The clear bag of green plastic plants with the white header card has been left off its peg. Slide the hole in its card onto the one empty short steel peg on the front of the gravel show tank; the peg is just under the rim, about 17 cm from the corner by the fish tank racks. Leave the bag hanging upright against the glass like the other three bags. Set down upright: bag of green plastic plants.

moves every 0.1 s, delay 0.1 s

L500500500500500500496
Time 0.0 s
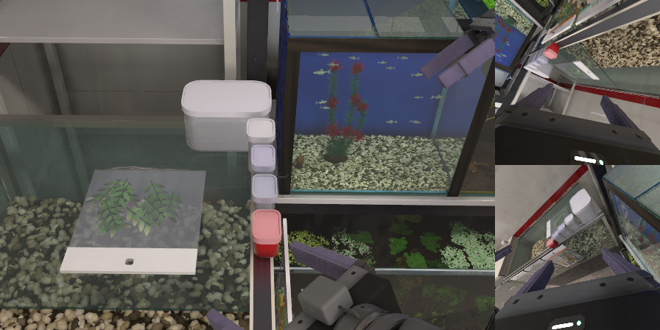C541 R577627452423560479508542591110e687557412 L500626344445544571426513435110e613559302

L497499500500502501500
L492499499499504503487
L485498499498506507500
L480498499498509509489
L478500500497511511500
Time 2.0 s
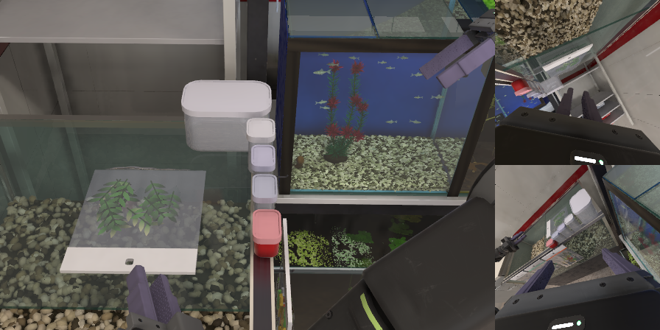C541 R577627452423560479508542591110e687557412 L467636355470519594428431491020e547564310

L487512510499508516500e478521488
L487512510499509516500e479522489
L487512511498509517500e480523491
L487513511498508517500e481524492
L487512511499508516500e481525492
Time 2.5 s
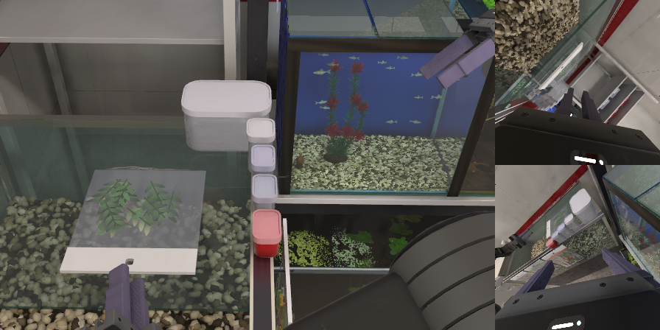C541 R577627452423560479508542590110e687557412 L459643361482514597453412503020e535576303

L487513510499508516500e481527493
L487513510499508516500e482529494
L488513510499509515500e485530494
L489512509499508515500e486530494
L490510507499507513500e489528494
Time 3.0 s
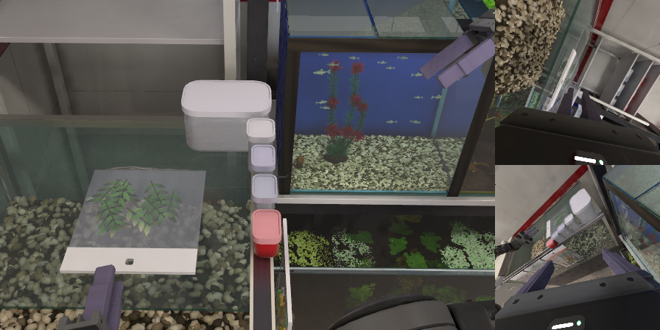C541 R577627452423560479508542590110e687557412 L452651366495511599482402510020e525592300

L491508506499506511500e491526495
L494506504499504508500e493521495
L496504503500503506500e496516497
Le498509498
L501500500
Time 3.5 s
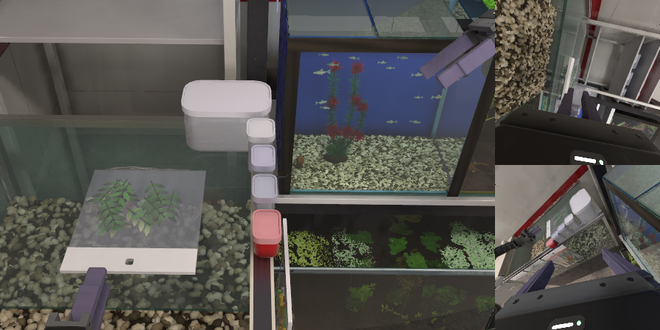C541 R577627452423560479508542590110e687557412 L448655369502512599500401512020e520605297

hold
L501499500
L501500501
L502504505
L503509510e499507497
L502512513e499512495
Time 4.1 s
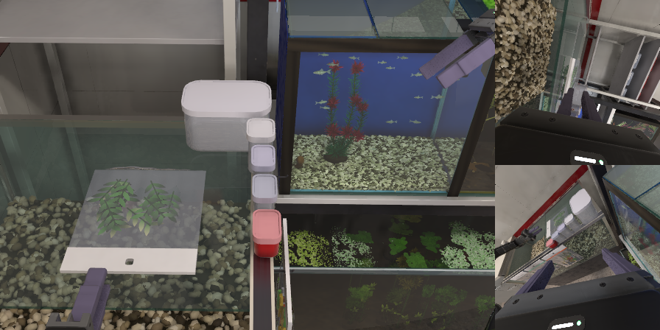C541 R577627452423560479508542591110e687557412 L448656370502512599500401512020e519606297

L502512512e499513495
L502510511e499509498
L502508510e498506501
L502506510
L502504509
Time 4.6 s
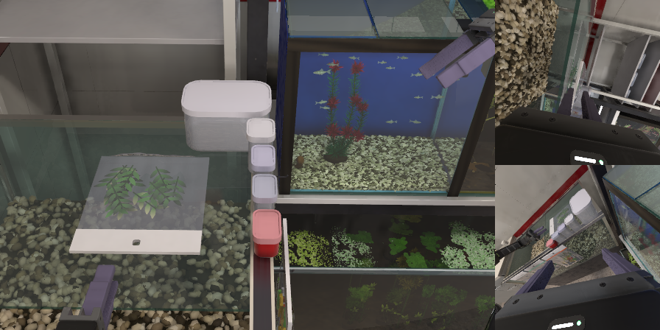C541 R577627452423560479508542591110e687557412 L448663376502512599500401512020e519612296

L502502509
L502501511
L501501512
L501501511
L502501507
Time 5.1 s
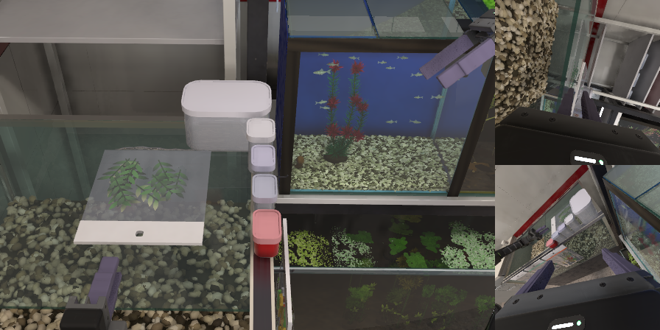C541 R577627452423560479508542591110e687557412 L448664381502512599500401512019e518612297

hold
hold
L502494503
L502488504500500500540
L501483504500500500540
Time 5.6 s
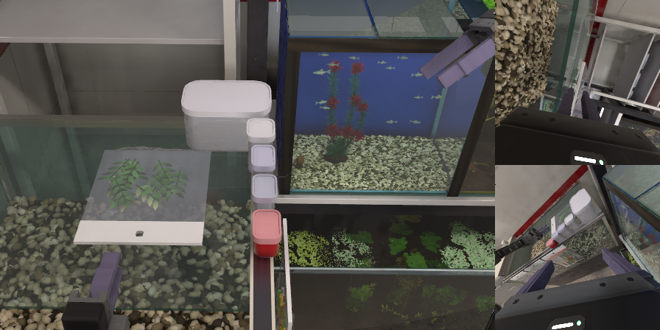C541 R577627452423560479508542591110e687557412 L449663383502512599500401512020e518611298

L502483503500500500540
L502484503500500501540
L502488503500500500540
L502492505500501500540
L502495505500501500540
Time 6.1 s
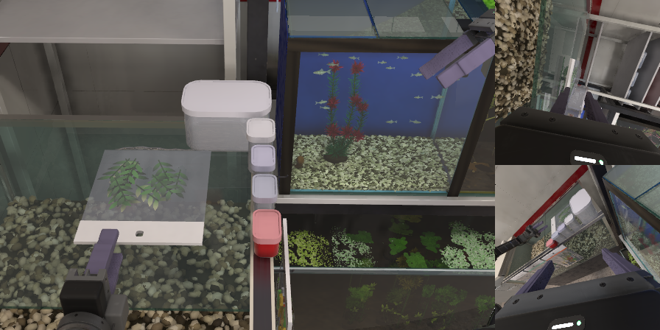C541 R577627452423560479508542591110e687557412 L449656385502512599500401512035e519606298

L502497505500500500535
L503498506
L503499506
L502500506
L502500507
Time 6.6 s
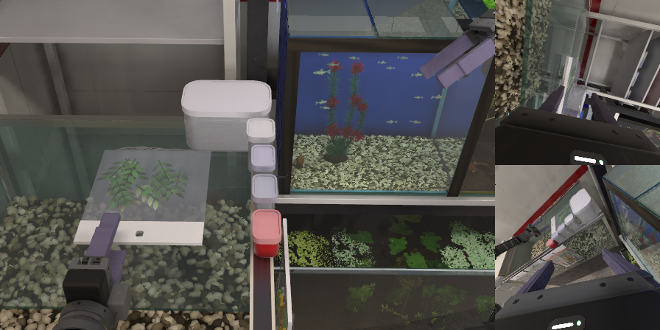C541 R577627452423560479508542590110e687557412 L450654389502512599500401512061e519605299

L503501508
L503503509
L502504510
L501502511
L501501512
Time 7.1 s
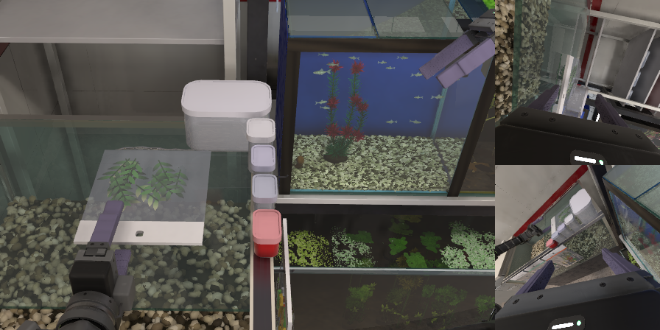C541 R577627452423560479508542591110e687557412 L450656393502512599500401512083e518606301

L502501513
L502501513
L502501509
hold
hold
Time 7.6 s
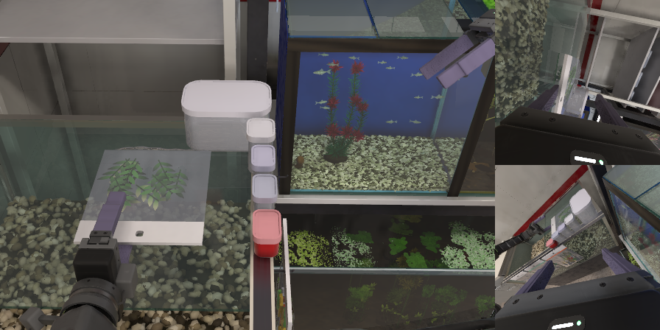C541 R577627452423560479508542591110e687557412 L450656398502513599500401513083e517606303

L501501504501500500460
L501501504501500500460
L501501503501500500460
hold
L501501503500500500460
L501498500500500500460
L502498499500500500460
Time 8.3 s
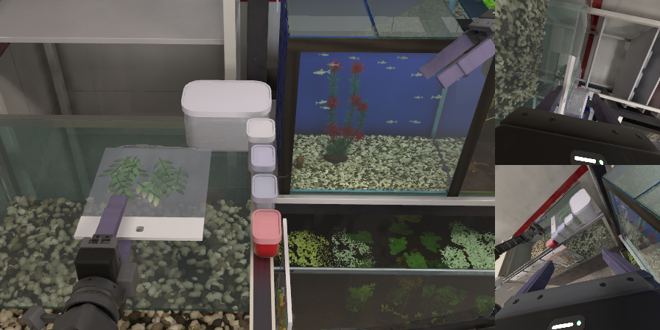C541 R577627453423560479508542590110e687557412 L450657399502512599500401512067e517607303

L501498499500500500460
R502499500 L501498500500500501460
L501499500500500501464
hold
hold
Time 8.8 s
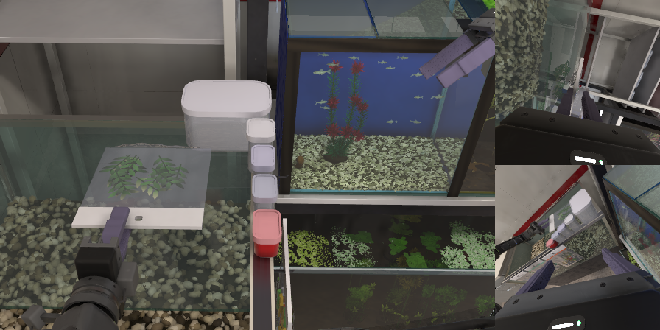C541 R577627453423560479508542591110e687557412 L450657399502513599500401513017e517607303

hold
L501498500501500500500
L502496500
L502492499
L501488498
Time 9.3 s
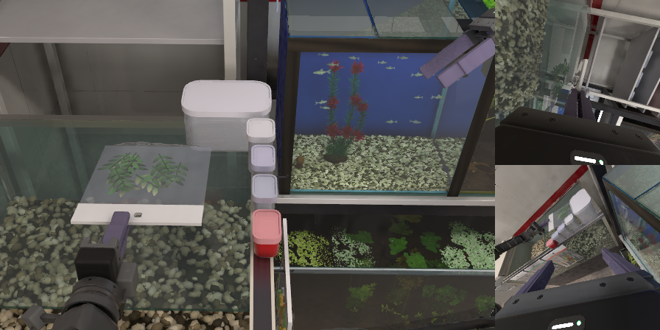C541 R577627453423560479508542590110e687557412 L450656399502513599500401513005e517606303

R501500499 L501484497
L501482497
L501479497
L501480498
L501484499
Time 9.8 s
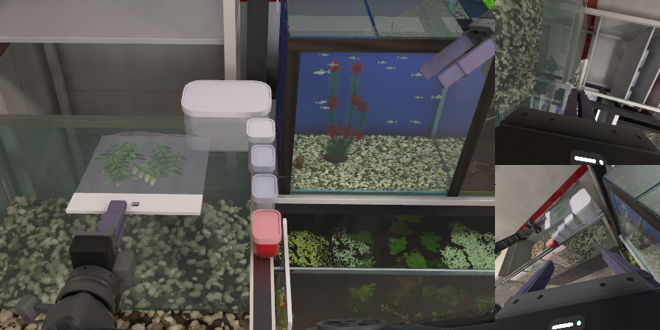C541 R577627452423560479508542590110e687557412 L450650398502513599500401513005e519601302

L501490500
R501499500
L502497500
hold
hold
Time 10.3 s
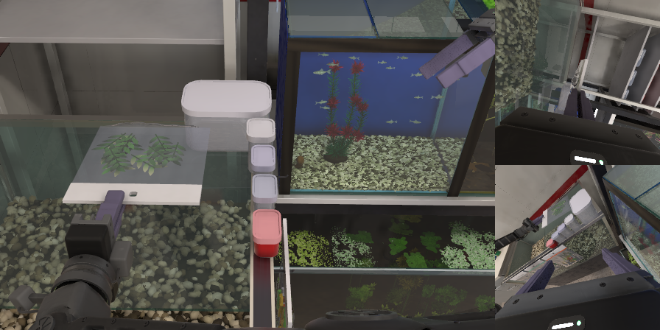C541 R577627452423560479508542590110e687557412 L450644398502513599500401513005e520599302

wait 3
L502498499
hold
hold
L501498500
L502497500
L506490497499499498500
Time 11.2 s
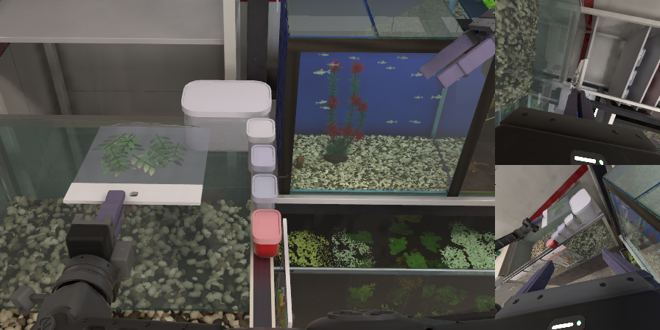C541 R577627452423560479508542590110e687557412 L450644397502513599500401513005e520598302

L511480494497498496500
L519471493494497495500
L524466493492496494500
L529463494491496493500
L532462496490495493500
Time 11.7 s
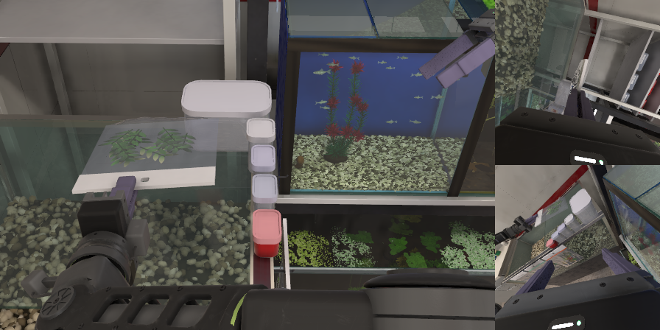C541 R577627452423560479508542591110e687557412 L457633394498522597492403522005e531582301

L535463500490494493500
L537464503490494493500
L538467505490494493500
L539468507491494493500
L540470509492494494500
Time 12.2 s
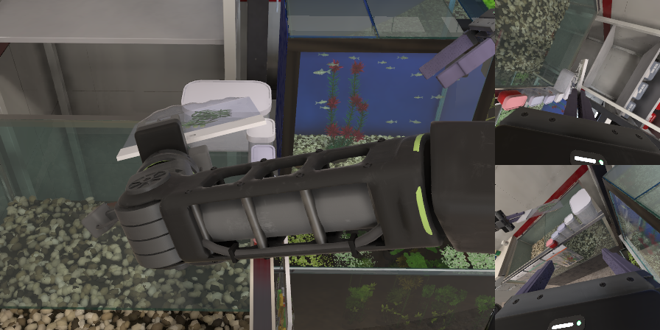C541 R577627452423560479508542590110e687557412 L476614394491543590476412540005e560557311

L541471510492494494500
L542472511492493494500e555491527
L543474511492493494500e555496528
L544477511492493493500
L544478511493492493500
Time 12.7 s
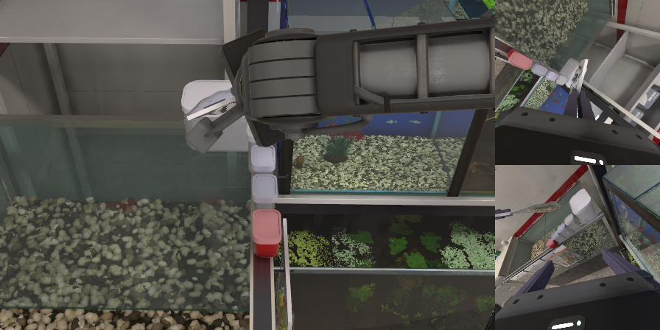C541 R577627453423560479508542590110e687557412 L499599400485559579460423550005e591550326

L546482512494492492500
L547486512494492491500e537510506
L547491513493492490500e527508493
L547496513493492489500e518505486
L540503513493491488500e509503487
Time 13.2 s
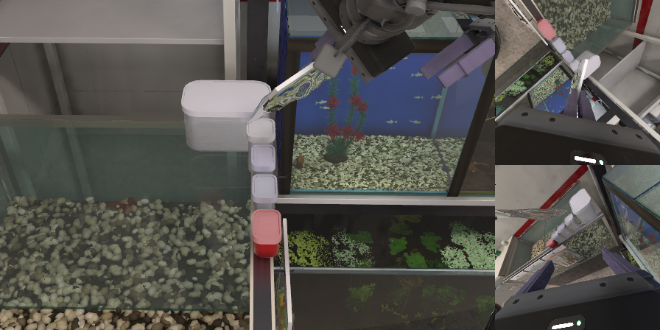C541 R577627453423560479508542590110e687557412 L525591407484573566440439553005e613554331

L532511512493490487500e500500492
L521521512493490488500e495498500
L512530512492489490500e495498512
L504538512491489491500
L500543513491489491500
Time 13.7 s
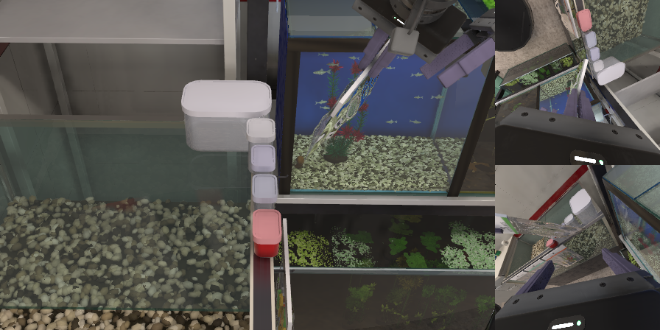C541 R577627453423560479508542591110e687557412 L540600414490586550420463547005e615554331

L497546514491490492500
L496548514490490494500e490505537
L495548514491490495500e491508541
L494547515491491495500
L492546514492491495500
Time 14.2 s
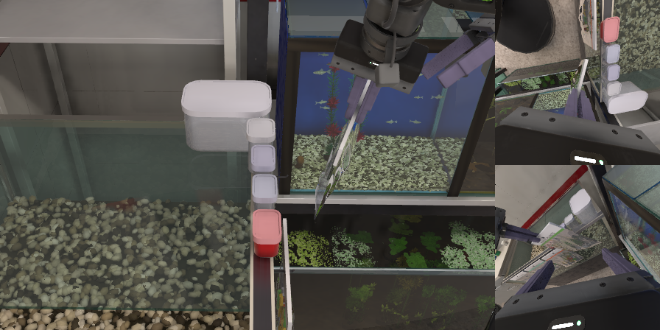C541 R577627453423560479508542590110e687557412 L539626422494595530408483535005e609556350

L489546514492490495500
L486545514492490496500
L484545513493490497500
L483542510493490498500
L482537508494490498500
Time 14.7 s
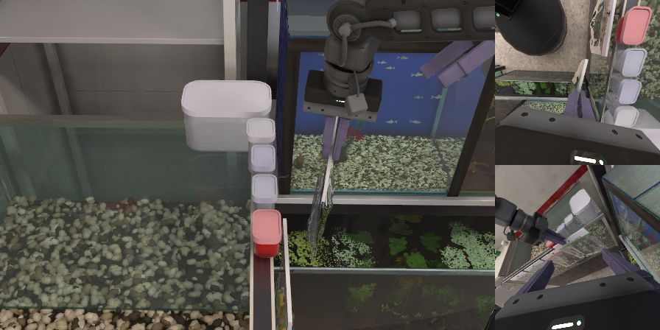C541 R577627453423560479508542590110e687557412 L533653430499599512402497518005e600566374

L483531507495492499500
L485524505496493500500
L489517503497495500500
L492512501498497500500
L495506500499498500500
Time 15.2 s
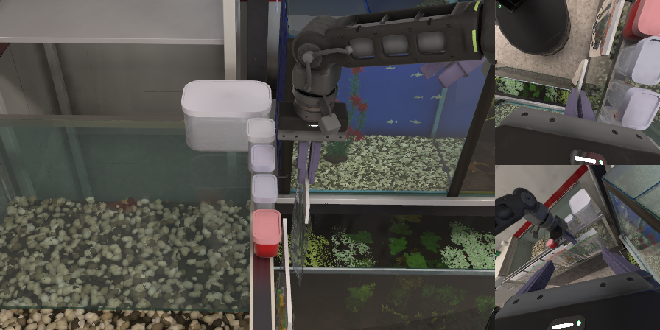C541 R577627453423560479508542590110e687557412 L525669434500600501400500504005e592578387

hold
hold
hold
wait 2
L499499498
L499499498500500500500
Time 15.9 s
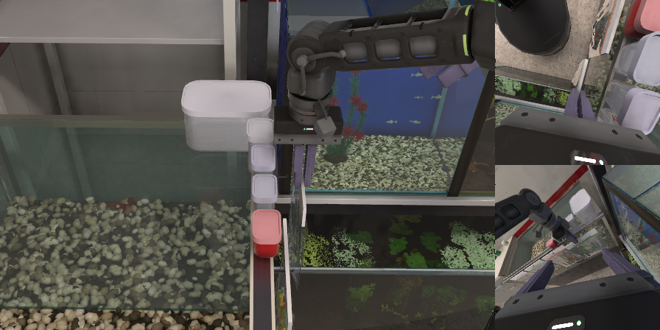C541 R577627453423560479508542590110e687557412 L523671435500600500400500502005e591580389

hold
hold
L499499499
L497499499
L495499500
L495498500
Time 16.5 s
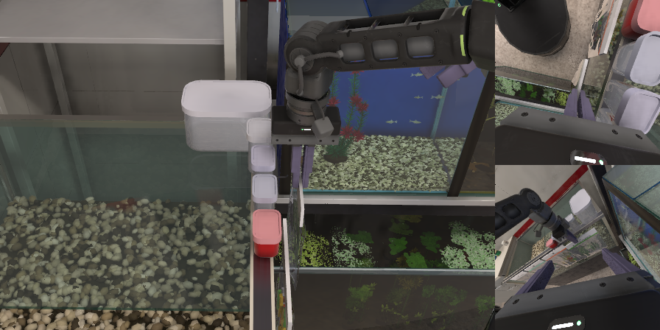C541 R577627453423560479508542590110e687557412 L522671434500600500400500502005e590580389

L495499499
L495499499
L495499499
L495499499500500501500
L494499499
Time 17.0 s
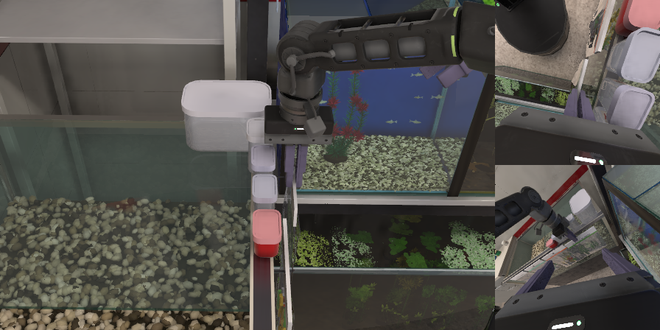C541 R577627453423560479508542590110e687557412 L519671435500600500400500502005e588581390

L494498499
L495499499501500501500
L495499499
L495499499500500501500
L494501499500500502500
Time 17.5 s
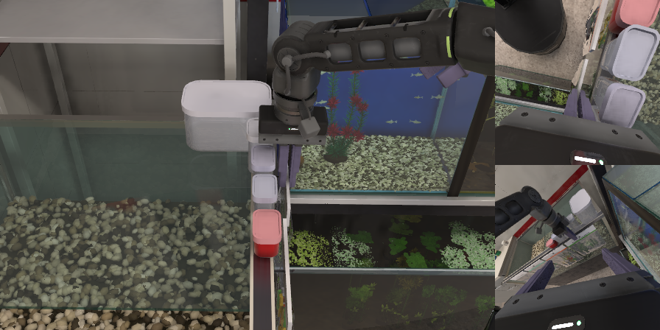C541 R577627453423560479508542590110e687557412 L516671435498600500400498502005e587582390

L496501499500500502500
hold
hold
L500499499500500500510
L500499499500500500507
hold
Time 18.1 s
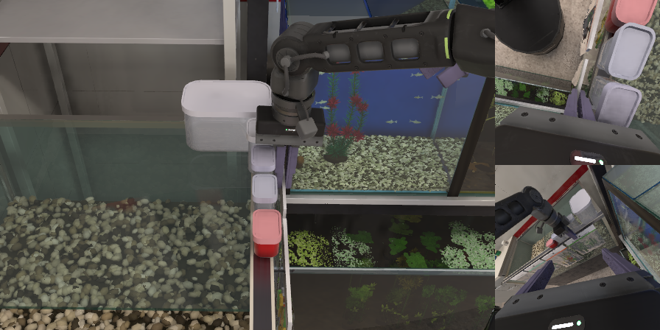C541 R577627453423560479508542590110e687557412 L515672435496600500400496502005e586582391

hold
L500498499
L501492499
L503483499
L508474496501500502500
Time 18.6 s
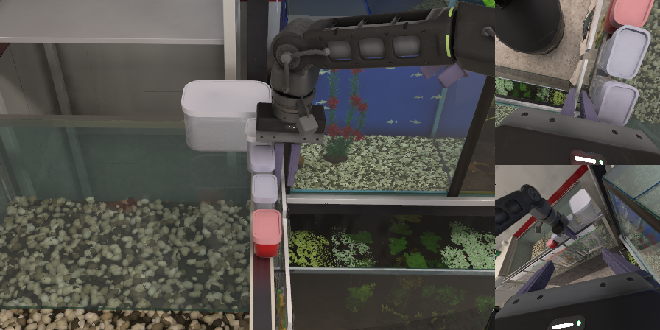C541 R577627453423560479508542590110e687557412 L515669435496600500400496502012e587582391

L514469493501500505538
L523468489500500508500
L528470487499500510500
L527474487499500510500
L523478489500500508500
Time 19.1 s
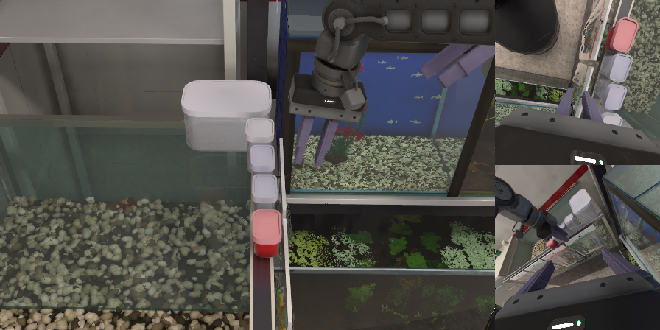C541 R577627453423560479508542590110e687557412 L526653430483599501401483502028e603574382

L517483491500500506500
L513488493499500504500
L507493495499500502500
hold
hold
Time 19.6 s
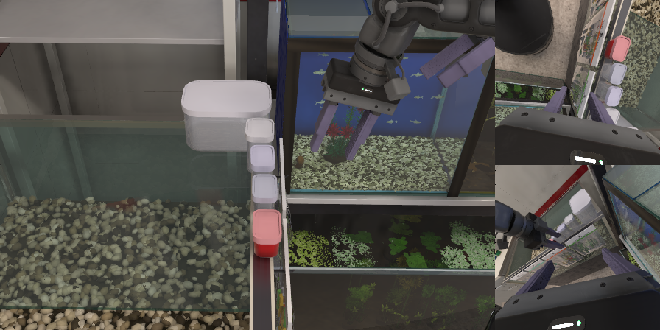C541 R577627453423560479508542590110e687557412 L533646427475597501403475502050e617573375

hold
hold
hold
hold
hold
